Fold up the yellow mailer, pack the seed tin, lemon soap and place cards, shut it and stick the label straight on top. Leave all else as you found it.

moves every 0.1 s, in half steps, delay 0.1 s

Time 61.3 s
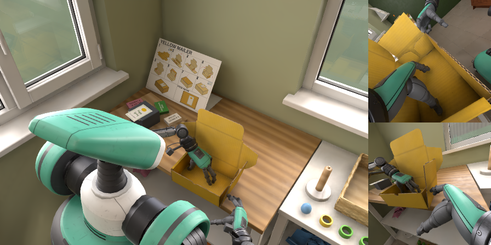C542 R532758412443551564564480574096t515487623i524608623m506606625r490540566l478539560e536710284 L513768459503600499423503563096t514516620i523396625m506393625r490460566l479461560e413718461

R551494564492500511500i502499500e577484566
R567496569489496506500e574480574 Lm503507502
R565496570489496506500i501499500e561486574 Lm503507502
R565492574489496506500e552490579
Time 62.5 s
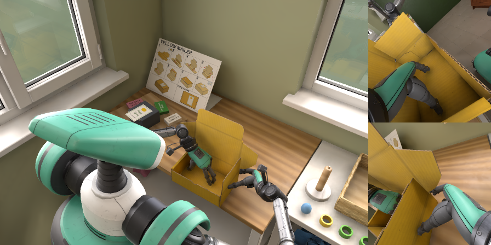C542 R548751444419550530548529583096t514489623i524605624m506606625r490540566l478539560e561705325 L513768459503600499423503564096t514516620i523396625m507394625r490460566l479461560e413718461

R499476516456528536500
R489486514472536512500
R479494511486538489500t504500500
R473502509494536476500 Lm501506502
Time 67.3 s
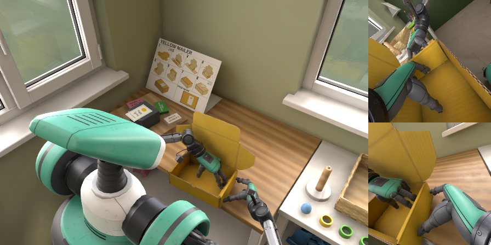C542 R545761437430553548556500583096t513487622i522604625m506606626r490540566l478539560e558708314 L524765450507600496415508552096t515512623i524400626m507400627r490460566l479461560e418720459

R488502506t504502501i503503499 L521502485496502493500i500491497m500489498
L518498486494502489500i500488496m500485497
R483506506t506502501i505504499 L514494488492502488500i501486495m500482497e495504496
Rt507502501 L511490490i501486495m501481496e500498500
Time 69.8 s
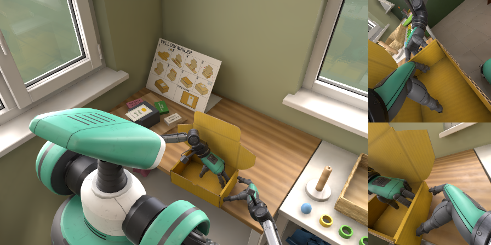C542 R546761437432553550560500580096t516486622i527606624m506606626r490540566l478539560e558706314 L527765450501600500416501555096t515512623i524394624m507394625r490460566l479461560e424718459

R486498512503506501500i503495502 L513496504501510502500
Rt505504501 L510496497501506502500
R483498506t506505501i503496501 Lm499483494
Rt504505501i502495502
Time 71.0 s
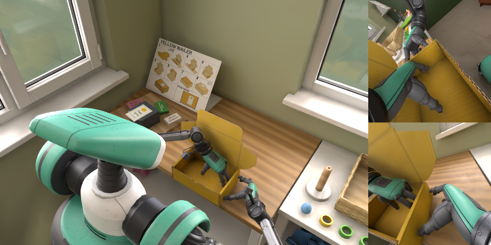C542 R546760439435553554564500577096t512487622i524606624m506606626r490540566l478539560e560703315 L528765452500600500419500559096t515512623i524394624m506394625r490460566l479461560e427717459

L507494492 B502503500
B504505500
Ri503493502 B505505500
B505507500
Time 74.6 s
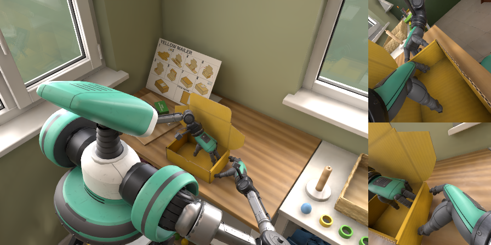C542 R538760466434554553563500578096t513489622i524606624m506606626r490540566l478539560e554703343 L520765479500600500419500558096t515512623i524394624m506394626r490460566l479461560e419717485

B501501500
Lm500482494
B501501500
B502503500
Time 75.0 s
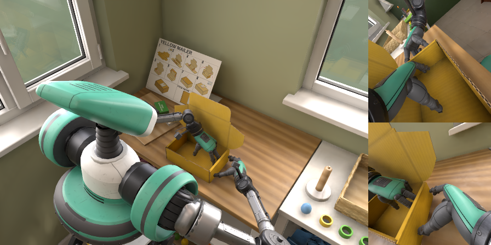C542 R538760467434554553563500578096t513489622i524606624m506606626r490540566l478539560e554703344 L520765480500600500419500558096t515512623i524394624m506394626r490460566l479461560e419717486

B503504500
Rt506503501i503492502 Lm500482493 B504505500
B504506501
Ri503491502 B505507501
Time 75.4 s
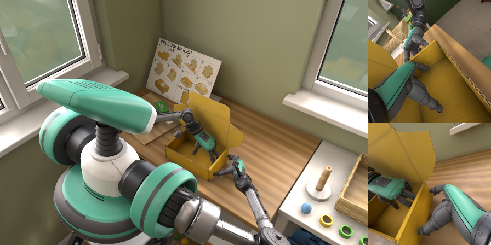C542 R538760469434554553563500578096t513489622i524606624m506606626r490540566l478539560e554703345 L519765482500600500419500558096t515512623i524394624m506394625r490460566l479461560e418717488

Ri503490503 Lm500481494 B506507501
Ri503489503 B507508501
Ri503488503 B507509501
Ri503487503 B506509500
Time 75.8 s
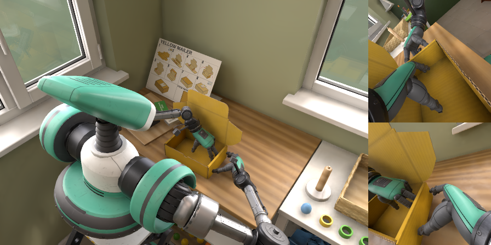C542 R537760473434554553562500578096t513488622i524605624m506606626r490540566l478539560e553703349 L518765486500600500418500558096t515512623i524394624m507393625r490460566l479461560e417717491

B507509500
Ri503487503 Lm499483494 B507509501
B507508501
Rt506504501 B506508501
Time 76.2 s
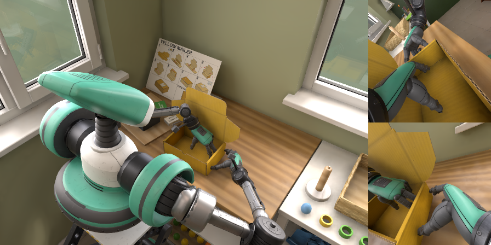C542 R535760478434554553562500578096t513488622i524604625m506606626r490540566l478539560e552703354 L517765491500600500418500558096t515512623i524394624m507393626r490460566l479461560e416717496

Ri502487503 B506508501
Lm499484494 B506508501
B505506500
B504505500
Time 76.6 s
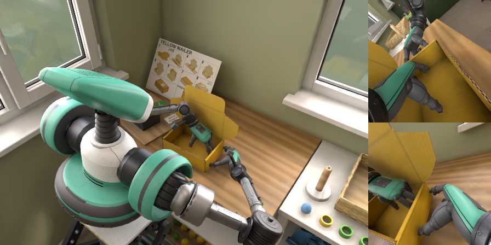C542 R534760482434554552562500578096t513488622i524604625m506606626r490540566l478539560e551703358 L515765495500600500418500558096t515512623i524394624m507393625r490460566l479461560e415717500

B503504500
B503504501
hold
B501502500
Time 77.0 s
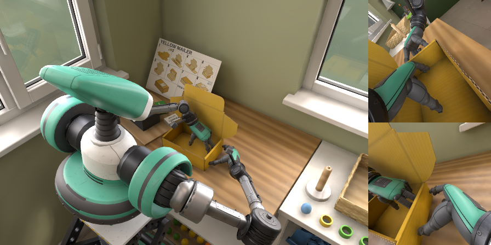C542 R533760484434554552562500578096t513488622i524604625m506606626r490540566l478539560e550703360 L515765497500600500418500558096t515512623i524394624m507394625r490460566l479461560e414717502

hold
Lm498483494
hold
hold
hold
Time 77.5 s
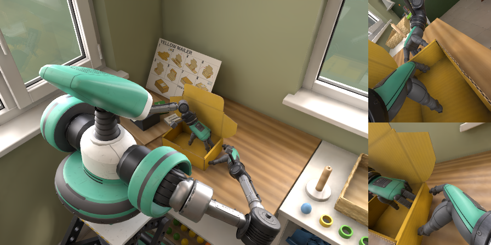C542 R533760484434554552562500578096t513488622i524604625m506606626r490540566l478539560e550703361 L515765497500600500418500558096t515512623i524394624m506394626r490460566l479461560e414717502

hold
Lm499483495
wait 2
Lm499484494
R491498500 L501492497
R503496492 L489488505
R515488477498490496500 L475488512
R527474460495474489500 L463492516
R533458453492462479500t498498501i499504500 L454500516m500502501
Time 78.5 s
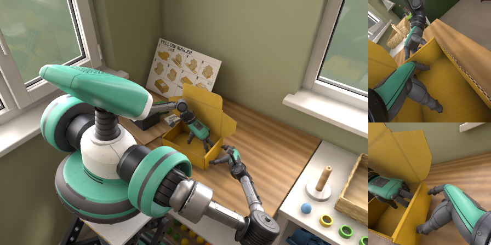C542 R535759482433554551560500580094t518491623i526593627m506606626r490540566l478539560e549704358 L513764498500600500419500558096t515512623i524394624m506381621r490460566l479461560e411717503

R527452455491456473500t497497501i498512498 L452504515m501512504
R520452463489452470500t497497500i498512497 L452504515m501514505
R515456468489450468500i499508498 L452504515m501510503
R513458471490452467500 L463502511
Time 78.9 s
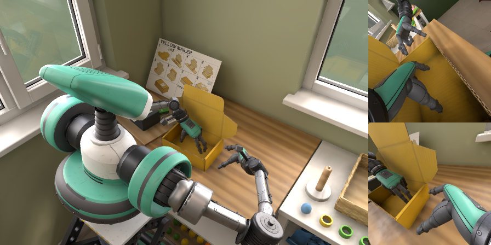C542 R540751472432568528535497594096t516488623i524601626m506606626r490540566l478539560e550699355 L503764501500600500419500558096t515512623i524394624m506389624r490460566l479461560e402717505

R506462477493452468500 L481502507
R497468484498452468500 Lm500501500
R485478496502450468500e511496530 L500500500
R473486504507450470500e509498531
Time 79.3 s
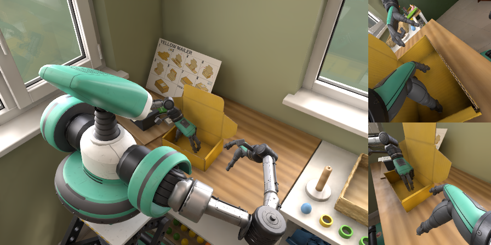C542 R542745466445583503502497600096t515488623i524606624m506606626r490540566l478539560e552696359 L498765503500600500419500558096t515512623i524394624m507393625r490460566l479461560e398717505

R468490511510450471500 L500498500
R464490513510452471500
R462492514512452470500
R463494511512450470500
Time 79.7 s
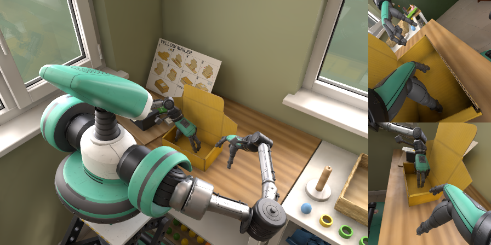C542 R537743468465593493467494594096t515488623i524606624m506606626r490540566l478539560e553697365 L498765503500600500419500558096t515512623i524394624m507394625r490460566l479461560e398717505

R464494513513450471500
R466502517514452473500
R471514523514454475500
R479538526513460480500
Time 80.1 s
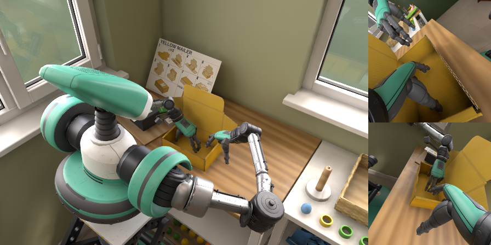C542 R530742471487599494436497576096t515488623i524606624m506606626r490540566l478539560e554699373 L498765503500600500419500558096t515512623i524394624m507394625r490460566l479461560e398717505

R488566526511468486500
R494568519507478492500
R497538508505490496500
hold
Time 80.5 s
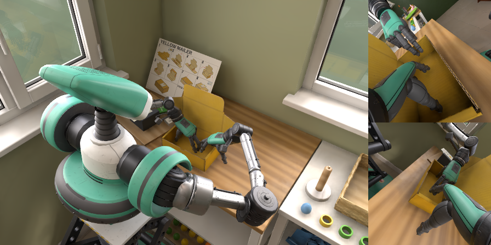C542 R528753476499600499419500559096t515488623i524606624m506606626r490540566l478539560e552704380 L498765503500600500419500558096t515512623i524394624m507394625r490460566l479461560e398717505

hold
hold
hold
hold
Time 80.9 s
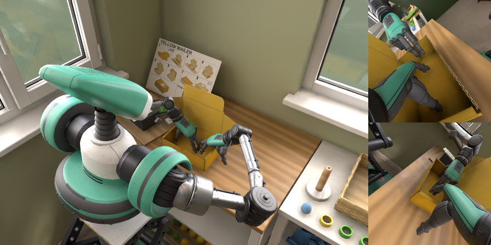C542 R528754476500600500419500558096t515488623i524606624m506606626r490540566l478539560e552704380 L498765503500600500419500558096t515512623i524394624m507394625r490460566l479461560e398717505

hold
R497498499 L497500499
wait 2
R500500500
hold
R500502500
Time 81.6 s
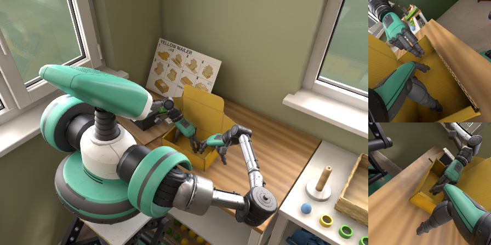C542 R527754476500600500419500558096t515488623i524606624m506606626r490540566l478539560e552704380 L498765503500600500419500558096t515512623i524394624m507394625r490460566l479461560e398717505

R504512498500498500500 L501506497500498500500
R506524495500496500500 L505516496
R506526495 L504522494500498500500
R505524493497498499500e500500500 L504520494502498499500
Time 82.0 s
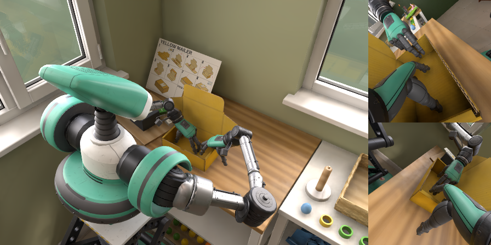C542 R528756476500600501418499557096t515488623i524606624m506606626r490540565l478539560e551705380 L499767502500600500418500557096t515512623i524394624m507394625r490460566l479461560e398718504

R509526491 L503516496
R511524490
R503524496r500499501 L500514500500500504500m500499501
R495524503 Lt501498501
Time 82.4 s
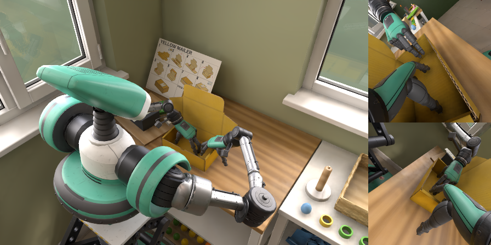C542 R528756476500600503417499556096t515488623i524606624m506606626r490541566l478539560e551704380 L499768501502600500418502557096t514514622i524394624m507395624r490460566l479461560e398718504

Lm499498501
R501522497 L500514500
R504522494r499500503 Lt501497501
Lm500496501
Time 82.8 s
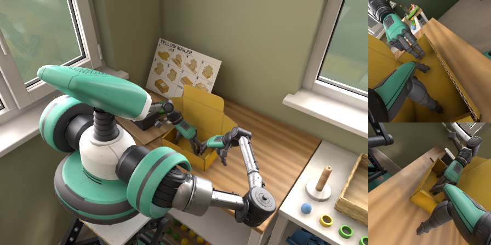C542 R527757476500600503417499556096t515488623i524606624m506606626r490539564l478539560e551705380 L499767501502600500418502557096t514514622i524394624m506395625r490460566l479461560e398719504

Lt502496501
Rr500501503
Rr500501504 Lm499496501
hold
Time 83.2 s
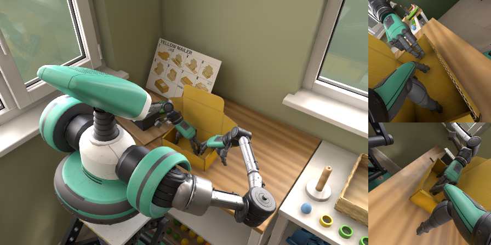C542 R528757476500600503418499557096t515488623i524606624m506606626r490539565l478539560e551705380 L499767502502600500418502557096t515513623i524394624m507395626r490460566l479461560e397719504

hold
Rr500501504 Lt501497501m499495500
R504498494492502502500r500502504
R508454489490506503500 Lt501497501
R514420487490514507500r499501502 Lm499494500
R520414481487522511500r500500499
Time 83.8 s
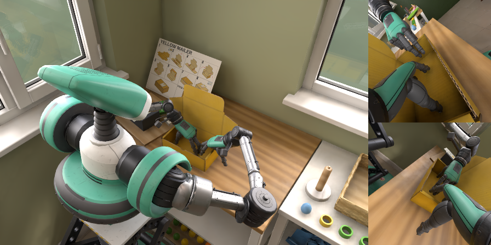C542 R528754475499600500419499558096t515488623i524606624m506606626r490541569l478539560e552704379 L499767502503600500418502557096t516512623i524394624m507394626r490460566l479461560e397719504

R524438477482530518500r500500498 Lm498496500
R532460473477536522500 Lt500497500
R539478474477540527500r500499498 Lt500497500
R543488474478542528500e503484470 Lt500496500
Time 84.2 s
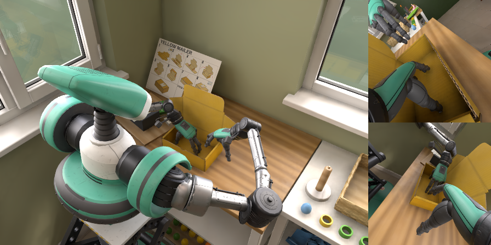C542 R532740470488599491432499573096t515488623i524606624m506606626r490541568l478539560e554698375 L499767502502600500418502557096t516512623i524394624m506392625r490460566l479461560e398719504

R548494476481542529500 Lt500495501m499499500
R549498478484544530500 Lm500501500
R550500480486544531500 Lm500503500
R549500482488544530500 Lm500503500
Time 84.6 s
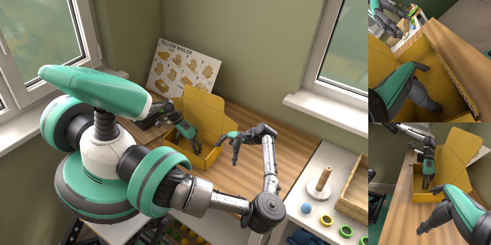C542 R540737465464592485457498590096t515488623i524606624m506606626r490540566l478539560e554696369 L499768502501600500418501557096t516511622i524394624m505389625r490460566l479461560e398718504

R545500487491544531500 Lm500504501
R541500493494542534500 Lm501505501
R538498499497542535500
R533498504500542536500 Lt499495501m501506502
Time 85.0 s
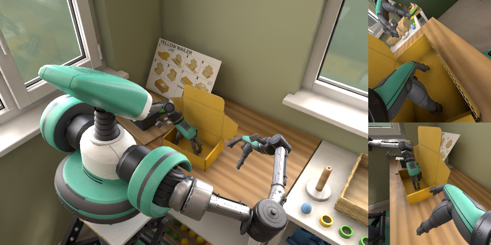C542 R548737462441580494486498599096t515488623i524606624m506606626r490540566l478539560e553695363 L499768501501600501417501557096t516512622i524394624m505390624r490460566l479461560e398718504

R530498512500542536500 Lm501507502
R528498522502542535500 Lm501508502
R526500543502542532500 Lm501508502
R525502568506542530500e498520519 Lm501509502
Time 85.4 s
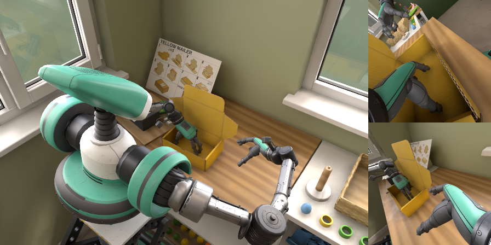C542 R554735465424563514516498599096t515488623i524606624m506606626r490540566l478539560e552697359 L499768501501600501417501556096t516512622i524394624m506390624r490460566l479461560e398718504

R495502580506534522500e500520527 Lm501509502
R448502575503518512500e499514521 Lm501510502
R413500540501512502500 Lm501510503
R405500493500516500500 Lm501511503
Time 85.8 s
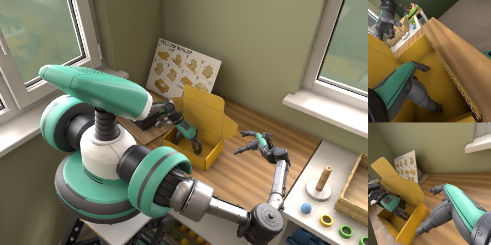C542 R553735480420550533538500592096t515488623i524606624m506606626r490540566l478539560e552700363 L500768501501600500417501556096t516511622i524394624m506391624r490460566l479461560e398718504

R409502464499526498500
R407504470499530498500 Lm501512502
R419500489500526500500 Lt499496501
R444496503501516502500 Lm498507502
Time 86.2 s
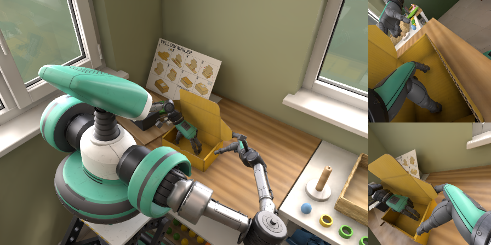C542 R535735477427551545553500585096t515488623i524608623m506608625r490540566l478539560e551693352 L500767501502600500418502557096t515510623i524394624m508396626r490460566l479461560e398718504

R463498511501508502500i501496501 Lm498501501
R471500514501504502500i501495502m501497500e507494514 Lm497498501
R468500516500502500500i502494502e505504515 Lm497497501
R466500517500502500500i502493503m501497501 Lt500498501m497495501
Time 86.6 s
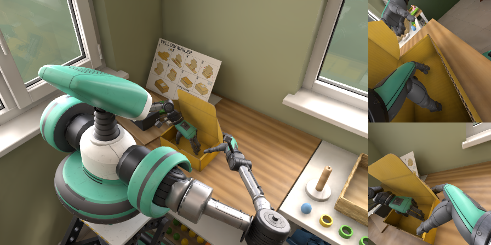C542 R527735478431550553561500579096t515488623i522610623m506608625r490540566l478539560e551688351 L499767501502600500418502557096t515509623i524394624m509402626r490460566l479461560e398718504

R467502519500502500500i503492503 Lt501498501m496493501
R469502518499504498500i503492503m500500501 Lm496491500
R468502529499508498500i504491503m500501500 Lt501500500m496490500
R458502552499514498500i504490504 Lm496490500
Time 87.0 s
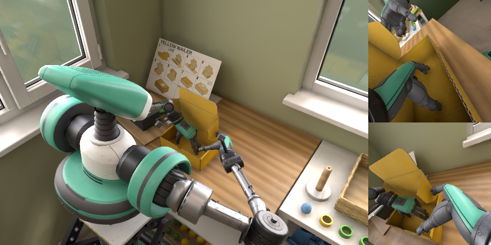C542 R523735480434550556565500576096t515488623i522610623m506605626r490540566l478539560e550693352 L499767501502600500418502557096t515508624i524394624m507401626r490460566l479461560e398718504

R466502568501518497500i503492502 Lm498490500
R491500567i502496501
R514502560i501500500 Lm500492499
R526502552500502500500i500503499 Lm500496499
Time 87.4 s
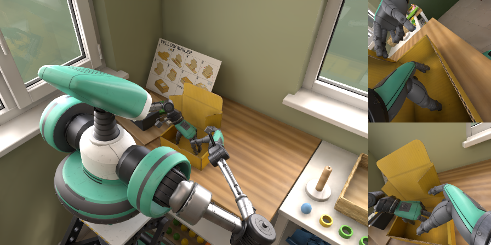C542 R517735491440550563572500569096t515488623i525598626m506606626r490540566l478539560e547709360 L499767501502600500418501557096t515508623i524394624m504391626r490460566l479461560e398718504

R523502538i498506499 Lt501500500m501497499
R512500521m500503499 Lt502499500m501500500
R504500509i499504499 Lm502502500
Rm501506499 Lm503503501
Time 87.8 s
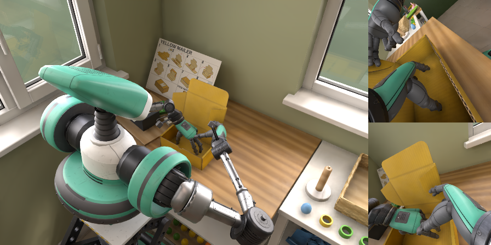C542 R520735498440550563573500569096t515488623i524604625m506603626r490540566l478539560e547711366 L500767501501600501417500556096t515509623i524394624m503388625r490460566l479461560e398718504

Rm501506499 Lt502499500m503505501
Rm501506498 Lm503506501
R493500490i500501500m501507498 Lm503507501
R472500465i500502499 Lt503499500m503508501
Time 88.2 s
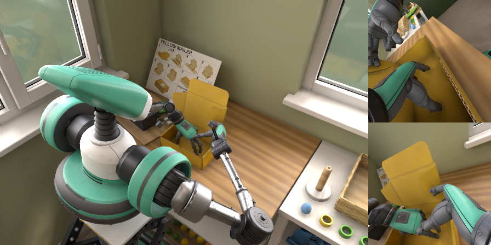C542 R520735498440550563573500569096t515488623i524605624m506604626r490540566l478539560e547711367 L500767501501600501417500556096t515509623i524394624m505389624r490460566l479461560e398718504

R455500431500494500500i500501500 Lm502508502
R449500396500486500500 Lm502508502
R459500398498482501500m500499500 Lm501509502
R476502438498488501500m500497501
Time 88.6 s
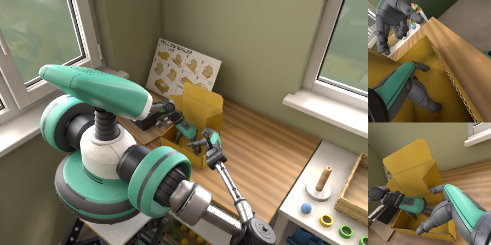C542 R512735482438550560569499572096t515488623i524606624m507610624r490540566l478539560e546707355 L500767502501600501417500556096t516510622i524394624m507390624r490460566l479461560e398718504

Rm500496501 Lm501510502
hold
Ri500499500 Lm500510502
hold
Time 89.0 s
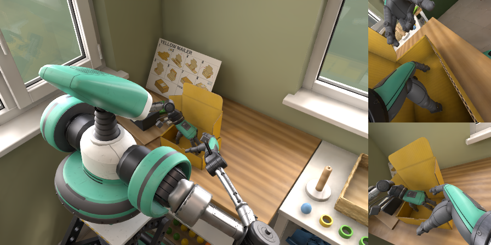C542 R510735478435550558567500575096t515488623i524606624m507606625r490540566l478539560e546702349 L500767501501600501418501557096t516510622i524394624m507392625r490460566l479461560e398718504

hold
Lm500510502
Lm500511502
hold
Lm499511502
hold
Lm499511502
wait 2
Lm500511502
hold
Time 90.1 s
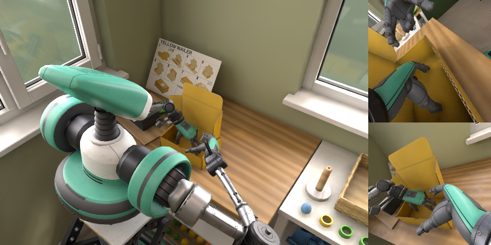C542 R510735477435550558567500575096t515488623i524605624m507606625r490540566l478539560e546702349 L500767501502600500418501557096t515510622i524394624m506394625r490460566l479461560e398718504

Lm499512502
hold
hold
hold
hold
Lm500511502
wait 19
Lm499510501
hold
hold
hold
hold
hold
Lm500509502
hold
hold
Lm500508502
hold
hold
hold
hold
hold
hold
Lm500507501
hold
hold
hold
Lt502498500
hold
hold
hold
Lm500507502
hold
Lt501498501
Lm499507502
hold
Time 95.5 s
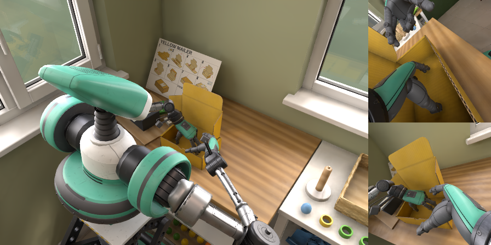C542 R510735477435550558567500575096t515488623i524605624m507606625r490540566l478539560e546702349 L500767501502600500418502557096t516510622i524394624m506394625r490460566l479461560e398718504

hold
Lm500506501
hold
hold
Lm500505501
hold
hold
hold
Lt502499500
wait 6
Lm500505501
hold
Lt502499500
hold
hold
Lt503499501m499505502
hold
hold
hold
Lm500504501
hold
Lt503499500
hold
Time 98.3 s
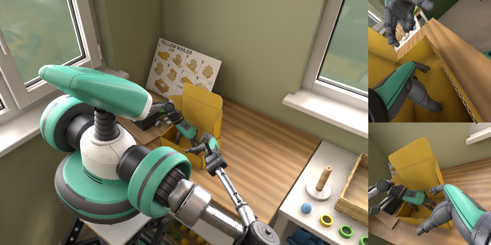C542 R510735477435550558567500575096t515488623i524605624m507606625r490540566l478539560e546702349 L500767501502600500418501557096t516510623i524394624m506394625r490460566l479461560e398718504

hold
Lm499504501
hold
Lm499504501
hold
hold
hold
hold
hold
hold
hold
Lm500503501
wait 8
Lm499503502
hold
hold
hold
hold
hold
Lm500503500
hold
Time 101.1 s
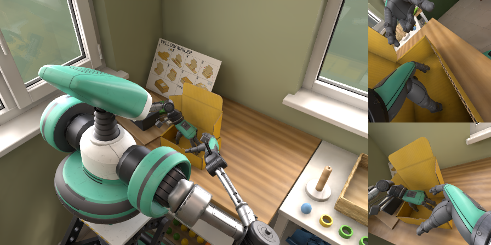C542 R510735477435550558567500575096t515488623i524605624m507606625r490540566l478539560e546702349 L500767501502600500418502557096t516509622i524394624m506394626r490460566l479461560e398718504

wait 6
Lm499503502
hold
hold
hold
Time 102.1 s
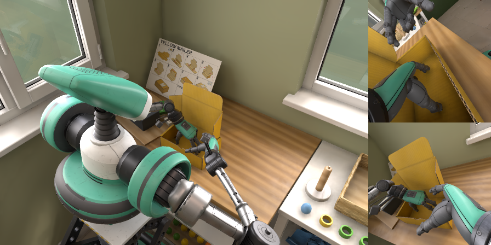C542 R510735477435550558567500575096t515488623i524605624m507606625r490540566l478539560e546702349 L500767501502600500418501557096t516509622i524394624m506394625r490460566l479461560e398718504

hold
hold
hold
hold
Lm499503501
hold
hold
hold
Lm500503500
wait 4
